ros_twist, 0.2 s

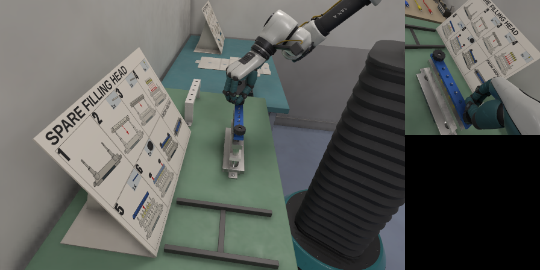R 432 -412 134, 1 0 -100, 88 -47 1, 0, tips 30 59 112, 22 57 123, 7 60 124, -10 43 56, -22 42 50. Base. Camera 1023 -122 470, -66 -46 -59, -60 79 6

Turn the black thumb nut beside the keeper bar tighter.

twist: {linear: {x: -0.004, y: -0.001, z: 0.002}, angular: {x: 0.00, y: 0.00, z: 0.00}}
gripper: {position: 0.000}
thumb: {thumb_x: 0.000, thumb_y: 0.000, thumb_z: 0.000}
index: {index_x: 0.000, index_y: 0.000, index_z: 0.000}
middle: {middle_x: 0.000, middle_y: 0.000, middle_z: 0.000}
ring: {ring_x: 0.000, ring_y: 0.000, ring_z: 0.000}
little: {little_x: 0.000, little_y: 0.000, little_z: 0.000}
cmd_vel: {linear: {x: -0.001, y: -0.001}, angular: {z: 0.00}}
